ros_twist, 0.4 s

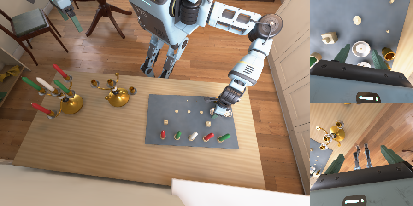R 489 -93 404, 0 0 -100, 0 -100 0, 110. L 202 642 36, 0 1 -100, -94 -35 0, 66. Base. Camera 659 614 837, -29 -31 -91, -69 72 -3

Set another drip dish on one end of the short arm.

right_twist: {linear: {x: 0.000, y: 0.000, z: 0.000}, angular: {x: 0.00, y: 0.00, z: 0.00}}
right_gripper: {position: 0.110}
left_twist: {linear: {x: 0.000, y: 0.002, z: -0.011}, angular: {x: 0.00, y: 0.00, z: 0.00}}
left_gripper: {position: 0.066}
cmd_vel: {linear: {x: 0.000, y: 0.000}, angular: {z: 0.000}}
